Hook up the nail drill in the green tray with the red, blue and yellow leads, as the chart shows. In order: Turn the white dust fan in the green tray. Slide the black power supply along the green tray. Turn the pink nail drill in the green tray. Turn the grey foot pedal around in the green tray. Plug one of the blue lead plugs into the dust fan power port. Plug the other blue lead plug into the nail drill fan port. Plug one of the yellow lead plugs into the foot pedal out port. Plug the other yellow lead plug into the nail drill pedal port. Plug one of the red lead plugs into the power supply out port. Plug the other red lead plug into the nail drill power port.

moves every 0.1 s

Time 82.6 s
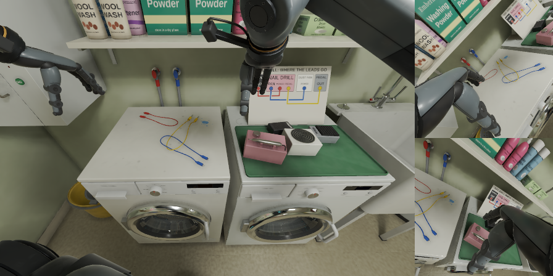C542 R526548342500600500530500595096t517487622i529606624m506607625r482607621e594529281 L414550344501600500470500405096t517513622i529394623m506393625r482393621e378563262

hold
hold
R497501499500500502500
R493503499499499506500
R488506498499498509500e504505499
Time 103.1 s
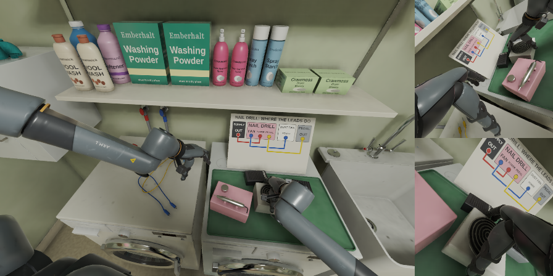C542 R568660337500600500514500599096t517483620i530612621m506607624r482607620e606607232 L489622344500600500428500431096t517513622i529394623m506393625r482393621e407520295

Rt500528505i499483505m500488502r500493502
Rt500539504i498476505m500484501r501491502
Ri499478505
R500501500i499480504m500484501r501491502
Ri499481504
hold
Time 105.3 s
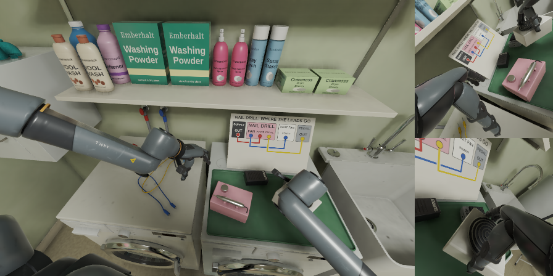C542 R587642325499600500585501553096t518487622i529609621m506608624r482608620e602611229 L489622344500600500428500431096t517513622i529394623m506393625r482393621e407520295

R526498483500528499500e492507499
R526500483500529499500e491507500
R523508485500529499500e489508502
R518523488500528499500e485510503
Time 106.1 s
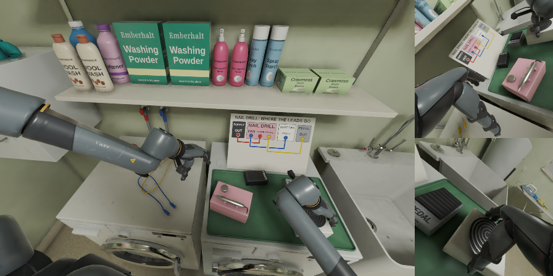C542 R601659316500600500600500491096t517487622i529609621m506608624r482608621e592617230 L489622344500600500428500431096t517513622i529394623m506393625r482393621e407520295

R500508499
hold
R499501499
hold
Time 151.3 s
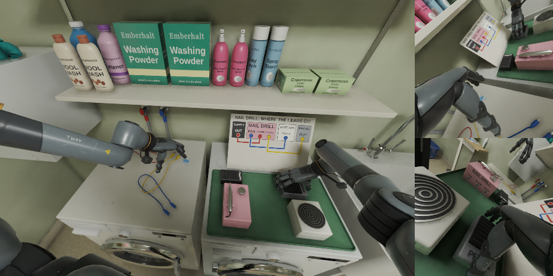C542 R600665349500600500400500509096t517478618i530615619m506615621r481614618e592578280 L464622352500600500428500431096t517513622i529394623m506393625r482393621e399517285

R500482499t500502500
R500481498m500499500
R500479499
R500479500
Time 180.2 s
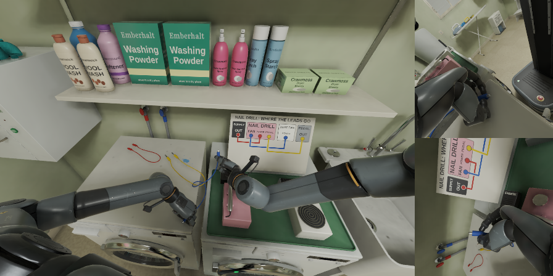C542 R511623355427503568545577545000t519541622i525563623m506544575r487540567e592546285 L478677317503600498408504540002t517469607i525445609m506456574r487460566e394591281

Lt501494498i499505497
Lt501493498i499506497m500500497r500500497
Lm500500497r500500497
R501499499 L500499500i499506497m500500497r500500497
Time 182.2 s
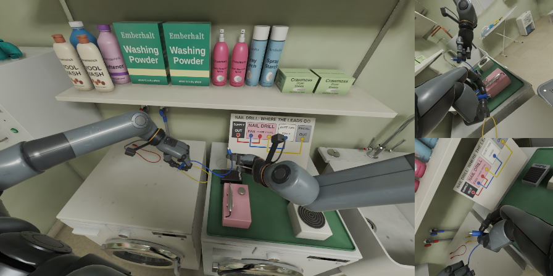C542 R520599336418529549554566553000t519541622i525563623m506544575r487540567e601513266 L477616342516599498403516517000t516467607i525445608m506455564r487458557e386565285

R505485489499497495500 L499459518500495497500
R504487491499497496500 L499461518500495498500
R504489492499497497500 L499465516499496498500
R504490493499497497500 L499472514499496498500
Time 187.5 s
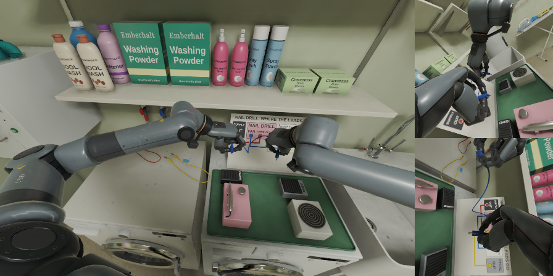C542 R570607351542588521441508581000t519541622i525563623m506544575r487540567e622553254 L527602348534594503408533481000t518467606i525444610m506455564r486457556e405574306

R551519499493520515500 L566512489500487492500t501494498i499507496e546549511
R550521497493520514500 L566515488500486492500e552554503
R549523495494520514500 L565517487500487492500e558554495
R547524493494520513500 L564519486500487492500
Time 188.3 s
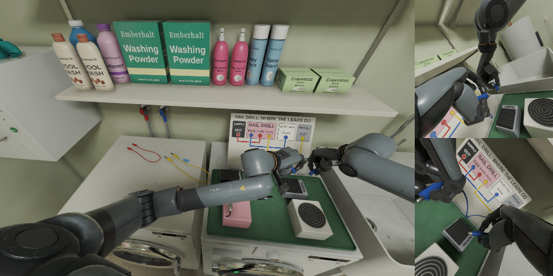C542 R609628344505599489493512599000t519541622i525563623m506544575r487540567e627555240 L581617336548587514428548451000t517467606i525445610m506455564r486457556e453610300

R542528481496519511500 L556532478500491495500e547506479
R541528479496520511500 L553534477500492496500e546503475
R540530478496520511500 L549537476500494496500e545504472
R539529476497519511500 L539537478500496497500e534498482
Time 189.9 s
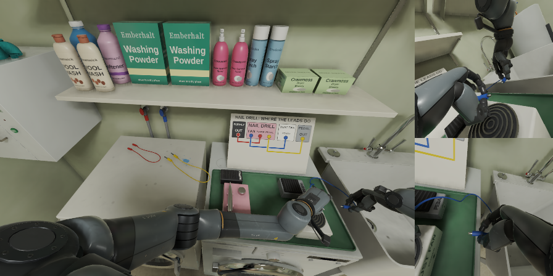C542 R643656321463592488546529584000t519541622i525563623m506544575r487540567e628562229 L611652322551584520437552443001t518467607i525445609m506455564r486457556e483609288

R489512488 L489504497500499500500e489503505
R484516483499501500500 L489505497e490501507
R484515483 L493504498e495499506
R484517483 L496506499e498498504
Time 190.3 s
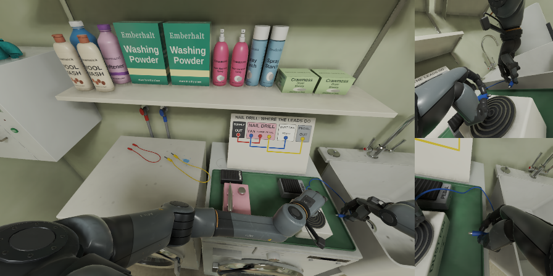C542 R637663314463592488547530583000t519541622i525563623m506544575r487540567e629562226 L607654321551584520438552442001t518467607i525445609m506455564r486457556e480610290

R486517485500501500500 L499506500e500497504
R489515490 L500506500e502497504
R492513496 L500506501e502497504
R495508500 Le502498502
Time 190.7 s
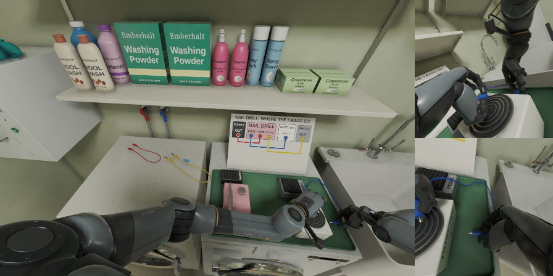C542 R633669311463592488548530582000t519541622i525563623m506544575r487540567e629563224 L607655321551584520437552442000t517466606i525445610m506455564r486457556e481609293

hold
L500506502500499500500
hold
hold
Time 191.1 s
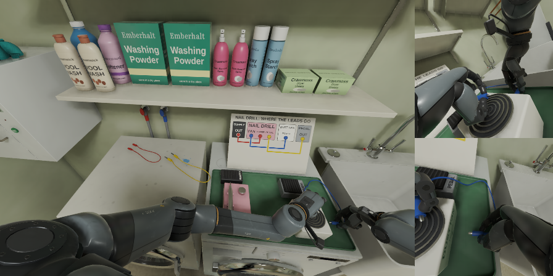C542 R633669311463592488548530582000t519541622i525563623m506544575r487540567e629564224 L607655321550584520437551441000t517466606i525444610m506455564r486457556e481609293

hold
R502501502
hold
R502501502
hold
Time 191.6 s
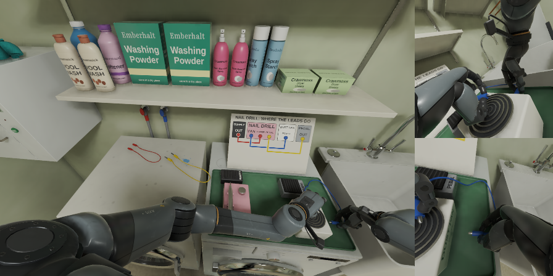C542 R633669311463592488548530582000t519541622i525563623m506544575r487540567e629564224 L607655321550584520437551441000t517466606i525444610m506455564r486457556e481608293

hold
hold
R494501501499500500500 L501506501
R486501501 L501507501t502497500i500509494e502498501
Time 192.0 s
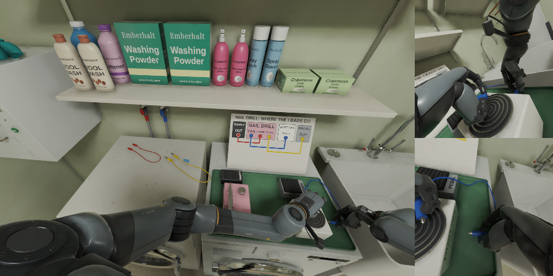C542 R631669311463592488548530582000t519541622i525563623m506544575r487540567e629564224 L607655320550584520437551441000t517466606i525444610m506455564r486457556e481608293

R485502501 L501508502e503496503
R488502501499499500500 L502509502e504496502
R490502502 Lt501496499i499507496
R493502502
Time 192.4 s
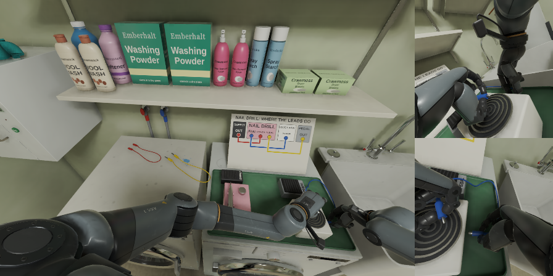C542 R626669312464592487548531582000t519541622i525563623m506544575r487540567e630565224 L608655320550584519437551441000t516466606i525444610m506455564r486457556e482607295

R496502502
R498502502 L501509503
R499502502
R499502501
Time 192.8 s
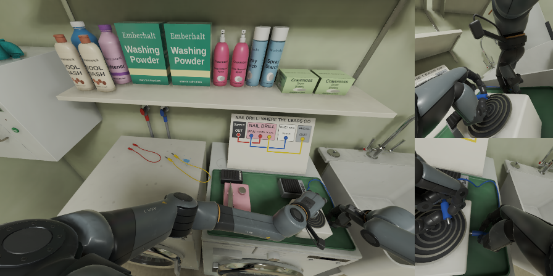C542 R624669312464592487548531582000t519541622i525563623m506544575r487540567e629565224 L608655320550584519437551441000t515465606i525444610m506455564r486457556e482607295

R499502501
R499501502
hold
R500502502
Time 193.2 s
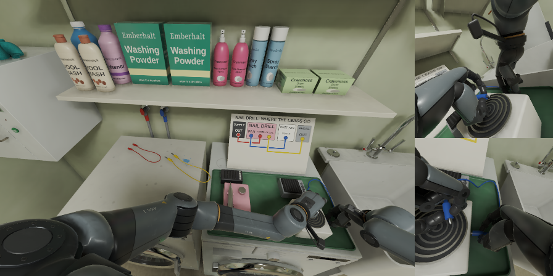C542 R623669312464592487548531582000t519541622i525564623m506544575r487540567e629565224 L608655320550585519437551441000t515465606i525444610m506455564r486457556e482607295

hold
hold
hold
R499502502
R498503501
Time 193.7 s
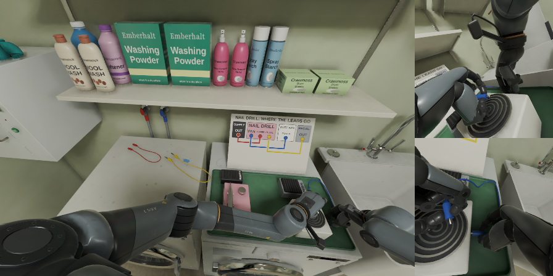C542 R623669312464592487548531582000t519541622i525564623m506544575r487540567e629565224 L608655320550585519437551441000t515465606i525444610m506455564r486457556e482607295

R497503501500502500500
R497502501500503500500
R497502502500499501500
R497503503500494502500
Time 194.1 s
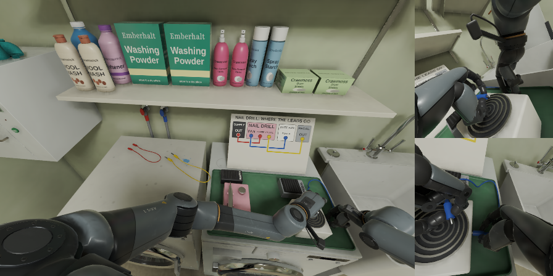C542 R623669312464592487548530582000t519542622i525564623m506544575r487540567e629566224 L608655320550585519437551441000t515465606i525444610m506455564r486457556e482607295

R497503504500496502500
R497502503500501501500t507514494
R498501502500502500500t511514494
hold
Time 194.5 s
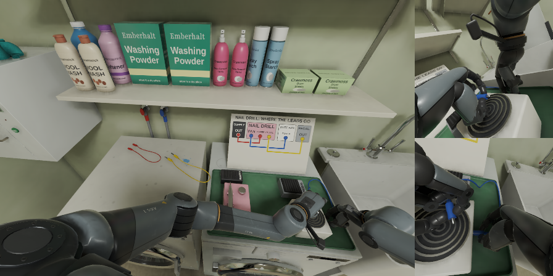C542 R622669312463592487548530582000t520542622i525564624m506544575r487540567e629566224 L608655320550585519437551441000t515465606i525444610m506455564r486457556e482607295

hold
R498502503t510514494
Rt509514494
hold
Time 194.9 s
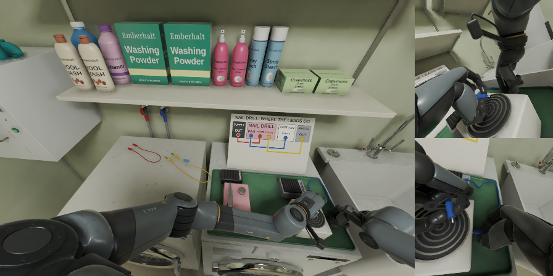C542 R622669312464592487548530582000t522541622i525564624m506544575r487540567e629565224 L608655321550585519437551441000t515465606i525444610m506455564r486457556e482607295

R497502503500502500500
R496502503500504499500
R496503504500500501500
R496503506500493503500
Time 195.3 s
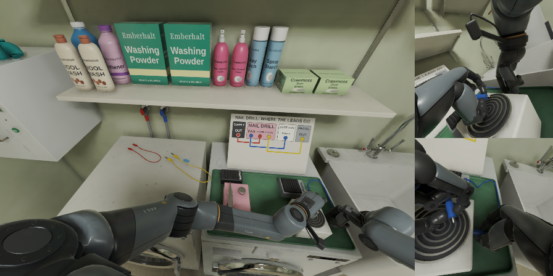C542 R622669312464592487548530582000t522541622i525564624m506544575r487540567e629566224 L608655321550585519437551441000t515465606i525444610m506455564r486457556e482607296

R496503506500496502500
R494502503500505499500
R494501503500504499500
R494502506500495502500e500498506
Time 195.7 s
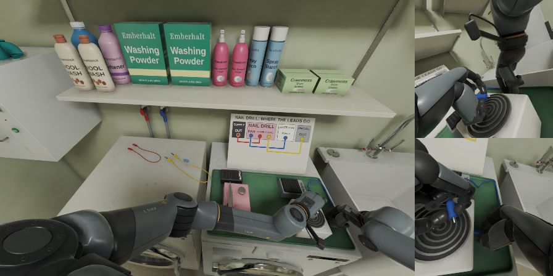C542 R622669311464593487549530582000t523542622i525565624m506544575r487540567e629566224 L608655321550585519437551441000t515465606i525444610m506455564r486457556e482607296

Re500498508
R494502505500500501500
hold
hold
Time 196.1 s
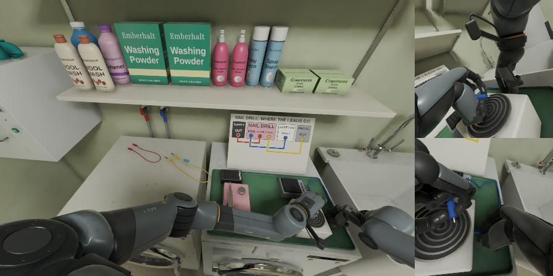C542 R622669312464592487548531582000t523542622i525565624m506544575r487540567e629565225 L608655321550585519437551441000t515465606i525444610m506455564r486457556e482607296

hold
R494503505500503501500
R494504505500504502500
R495504507501497504500
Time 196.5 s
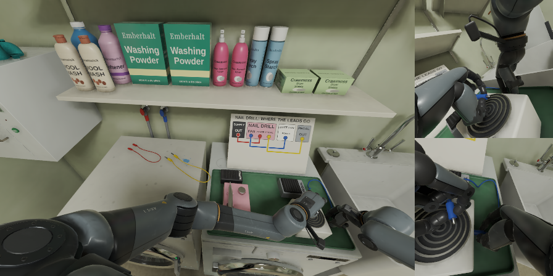C542 R622670312463592488550531581000t523541622i525565624m506544575r487540567e629565225 L608655321550585519437551441000t515465606i525444610m506455564r486457556e482607296

R495504508501492505500
R494502506500498500500
R492500504499506494500
R492500505500502495500
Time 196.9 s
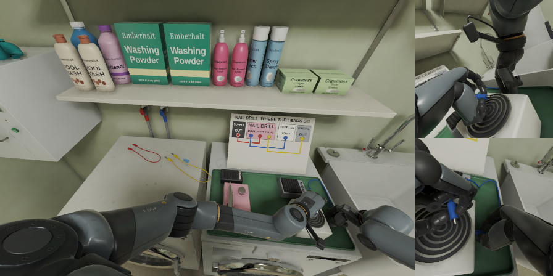C542 R621669312466593487551530581000t523541622i525565624m506544575r487540567e629565225 L608655321550585519437551441000t515465606i525444610m506455564r486457556e482607296

R494502507501494500500
R496503507501496503500e500498507
R497503505500501503500
R496503504500502502500
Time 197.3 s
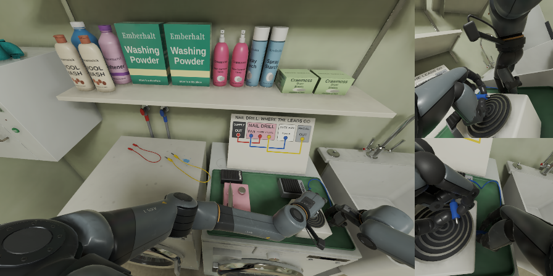C542 R621670312464592487547530583000t523541622i525565624m506544575r487540567e629565226 L608655321550585519437551441000t515465606i525444610m506455564r486457556e482607295

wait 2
R496503505
R495503505
R497502503
R500501501
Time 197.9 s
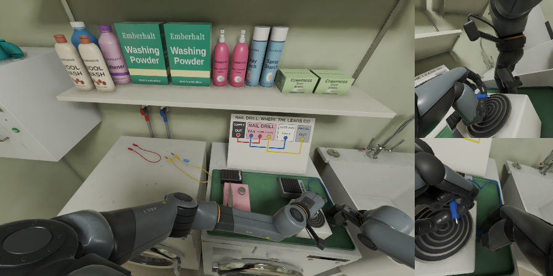C542 R621669312464592487547530583000t523541622i525565624m506544575r487540567e629565225 L608655320550585519437551441000t515465606i525444610m506455564r486457556e482607295

R502501500
R503501499
R503501499
hold
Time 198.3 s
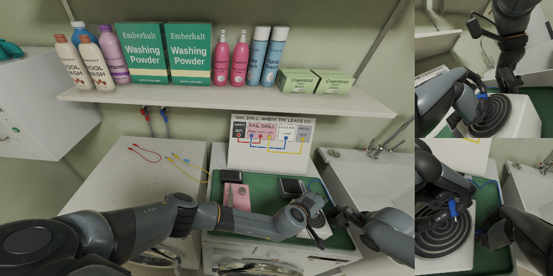C542 R622669311464592487547530583000t525541622i525565624m506544575r487540567e629564224 L608655320550584519437551441000t515465606i525444610m506455564r486457556e482607295

R503501501 L501509504
hold
Rt499512495i499489496
Rt500504499i500496499
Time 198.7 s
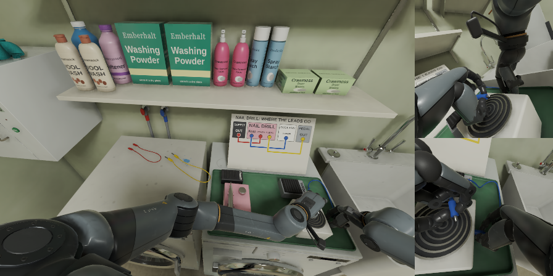C542 R622669311464592487547530583000t524541622i525565624m506544575r487540567e630564224 L608655320550584519437551441000t515465606i525444610m506455564r486457556e482607295

Rt500499500i500501500
Rt502498500i500501500
Rt501498500i500502500 L501507503
R502502501t501498500i500502500 L501500503e499497506
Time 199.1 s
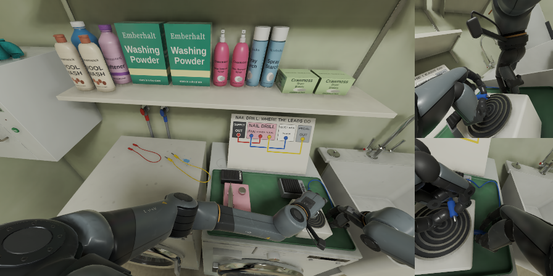C542 R622669311464592487547530583001t525539623i525568624m506544575r487540567e629564224 L608655320550585519437551441000t515465606i525444610m506455564r486457556e482607295

R501502502t499493500i500505500 L500491504500499498500e496492513
Rt496487501i501506501 L497481506495499497500e491492515
R499498500t494488501i500504501 L493475507489498495500e486495514
R499490499t494491501i500500501 L487478511482495493500t502494498
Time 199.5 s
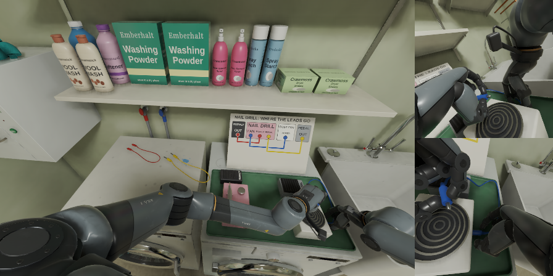C542 R621669310463592487547531583015t520527623i526573625m506544575r487540567e628563223 L605647322554584511441547434000t516466607i525445610m506455564r486457556e477603300

R500481500500501500500i500498500 L485485514477494492500
R501473502500501501500t498498500i500497500 L485489516475494492500
R500467503500502503500t499499500i500497500 L485489516475494492500
R499455505501505506500t499499500 L483488517475494492500
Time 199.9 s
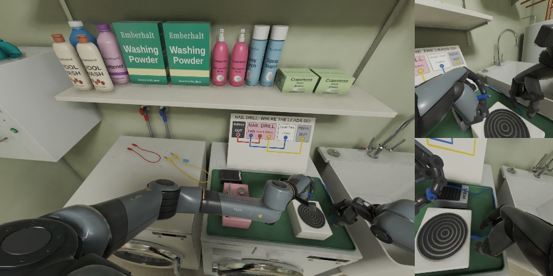C542 R621656311461591488549532581016t518524624i526570625m506544575r487540567e629557221 L599642328564576487453525415000t516466607i525445610m506455564r486457556e469604303

R496446507502508510500 L482487517475494492500
R491442512504510514500 L480486518475494491500
R487445518504512516500 L478485519474494491500
R482457526505515519500 L477485521474494492500
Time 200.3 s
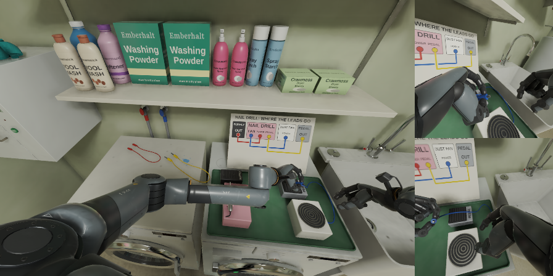C542 R617632318442582501555538575016t517524624i526569625m506544575r487540567e629546217 L591635336575557467463496407000t516466607i525445610m506455564r486457556e459603308

R477469534506517521500 L478484522475494492500
R474480537506517522500e501505513 L478485522475494491500e477484514
R473486538507517522500 L478484521475494491500e477482514
R472494537508518521500 L478485520475494491500
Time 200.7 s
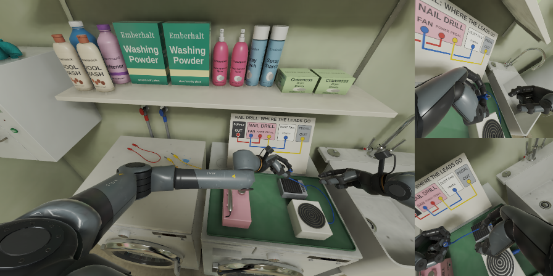C542 R605623335423558526558550564016t517523624i526569625m506544575r487540567e629548221 L581627344585532458468467411000t516466607i525445610m506455564r486457556e449597313

R472501537508518520500 L478485519475494491500
R472507537509518520500 L480486517475495491500
R470510536509517520500 L482489515475495491500
R473508529509516520500e492562502 L485491513477495491500e488473512
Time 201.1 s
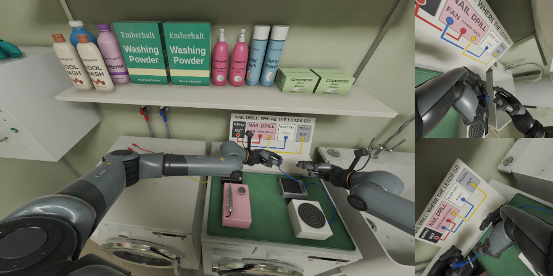C542 R592625351419530551557561556016t517523624i526569625m506544575r487540567e629560229 L574621352591503459468441426000t516466607i525445610m506455564r486457556e441588317

R479503522509516519500 L486492511478495491500e493464516
R489500513507514515500 L487492511480495492500e494473511
R495498507506511510500 L490492508483496494500e493499499
R496497505505508507500 L492493504484497494500
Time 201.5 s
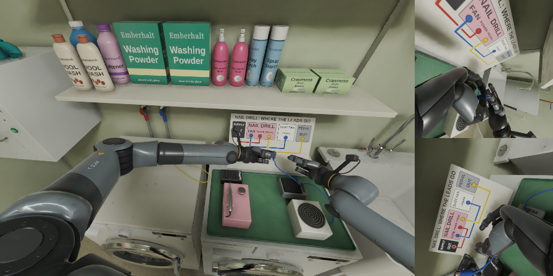C542 R587623357426509566554567551016t517523624i526569625m506544575r487540567e623585226 L569617356593482467465426442000t516466607i525445610m506455564r486457556e438580321

R497499503503506506500 L491494505484497494500
L491494506485497494500
L494496505489498496500
hold
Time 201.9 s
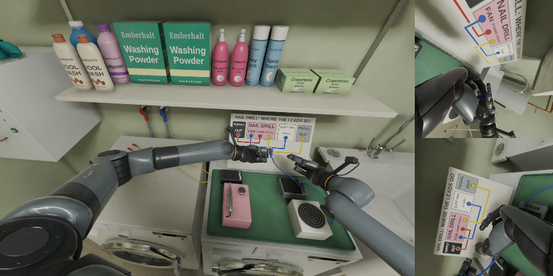C542 R587623358428505569553568551016t517523624i526569625m506544575r487540567e620591224 L566614359592470475462420455000t516466607i525445610m506455564r486457556e435588316

L500499500
R500500500 L500499499500500500500
hold
Lt502494497i499506497
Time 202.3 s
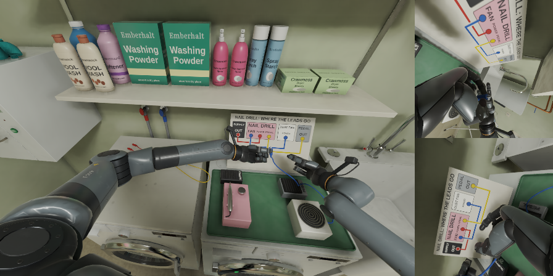C542 R587623358428505569553568551016t517523624i526569625m506544575r487540567e619591224 L566614359592470475462419455000t516466607i525445610m506455564r486457556e435588316

hold
hold
R499499499
hold
